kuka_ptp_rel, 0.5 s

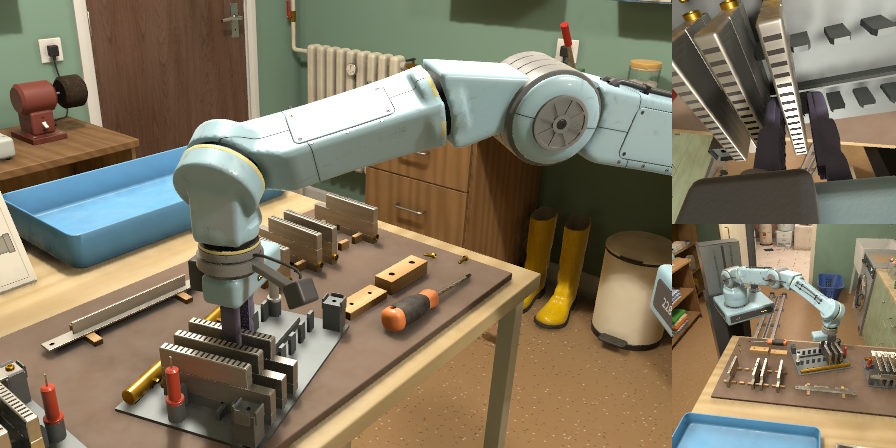R joints -16 70 -5 36 -22 89 5, 754 178 72, 0 0 -100, -31 -95 0, 17. Torso joints 581. Base. Camera 616 791 476, 4 -92 -40, -100 -5 1

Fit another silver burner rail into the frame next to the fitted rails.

PTP_REL {A1 -0.15, A2 -0.49, A3 -0.42, A4 -1.87, A5 -0.89, A6 3.06, A7 -1.16}
